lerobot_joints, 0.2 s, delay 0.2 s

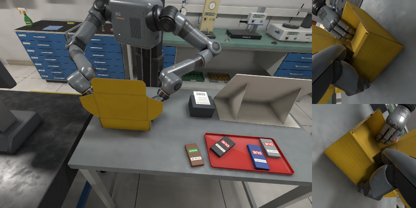R joints 50 22 -60 85 77 -57 -65, 535 113 24, 28 14 -95, -44 90 0, 8, tips 16 35 123, 25 59 123, 6 59 124, -14 58 121. L joints -28 59 -5 130 53 -39 -46, 433 324 29, 40 21 -89, -47 88 0, 7, tips 15 -36 123, 25 -60 124, 6 -61 124, -14 -61 121. Torso joints 716. Base. Camera 871 579 584, -67 -34 -66, -48 88 3
{"right_j1.pos": 50.0, "right_j2.pos": 21.6, "right_j3.pos": -59.6, "right_j4.pos": 84.8, "right_j5.pos": 76.6, "right_j6.pos": -57.0, "right_j7.pos": -65.5, "right_grip.pos": 8, "right_thumb_x.pos": 16.1, "right_thumb_y.pos": 35.1, "right_thumb_z.pos": 123.1, "right_index_x.pos": 24.6, "right_index_y.pos": 59.2, "right_index_z.pos": 123.2, "right_middle_x.pos": 5.6, "right_middle_y.pos": 59.1, "right_middle_z.pos": 123.6, "right_ring_x.pos": -13.5, "right_ring_y.pos": 57.5, "right_ring_z.pos": 121.1, "left_j1.pos": -27.8, "left_j2.pos": 59.2, "left_j3.pos": -4.5, "left_j4.pos": 130.0, "left_j5.pos": 53.0, "left_j6.pos": -39.4, "left_j7.pos": -45.6, "left_grip.pos": 8, "left_thumb_x.pos": 15.2, "left_thumb_y.pos": -36.4, "left_thumb_z.pos": 122.8, "left_index_x.pos": 24.7, "left_index_y.pos": -59.5, "left_index_z.pos": 123.7, "left_middle_x.pos": 5.6, "left_middle_y.pos": -60.8, "left_middle_z.pos": 123.6, "left_ring_x.pos": -13.9, "left_ring_y.pos": -61.3, "left_ring_z.pos": 121.0, "t1.pos": 716.0, "forward.pos": 0.0, "left.pos": 0.0, "turn_left.pos": 0.0}

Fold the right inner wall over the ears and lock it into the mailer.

{"right_j1.pos": 49.6, "right_j2.pos": 22.3, "right_j3.pos": -59.5, "right_j4.pos": 87.0, "right_j5.pos": 76.3, "right_j6.pos": -57.3, "right_j7.pos": -64.2, "right_grip.pos": 100, "right_thumb_x.pos": 16.9, "right_thumb_y.pos": -15.2, "right_thumb_z.pos": 120.8, "right_index_x.pos": 29.0, "right_index_y.pos": 103.8, "right_index_z.pos": 124.8, "right_middle_x.pos": 5.6, "right_middle_y.pos": 103.7, "right_middle_z.pos": 126.1, "right_ring_x.pos": -16.8, "right_ring_y.pos": 100.3, "right_ring_z.pos": 122.6, "left_j1.pos": -27.7, "left_j2.pos": 61.7, "left_j3.pos": -4.3, "left_j4.pos": 130.5, "left_j5.pos": 58.0, "left_j6.pos": -38.5, "left_j7.pos": -49.5, "left_grip.pos": 12, "left_thumb_x.pos": 15.8, "left_thumb_y.pos": -33.9, "left_thumb_z.pos": 122.4, "left_index_x.pos": 24.6, "left_index_y.pos": -62.2, "left_index_z.pos": 123.7, "left_middle_x.pos": 5.6, "left_middle_y.pos": -64.5, "left_middle_z.pos": 123.6, "left_ring_x.pos": -13.8, "left_ring_y.pos": -65.1, "left_ring_z.pos": 121.0, "t1.pos": 715.9, "forward.pos": -0.1, "left.pos": 0.0, "turn_left.pos": 0.0}
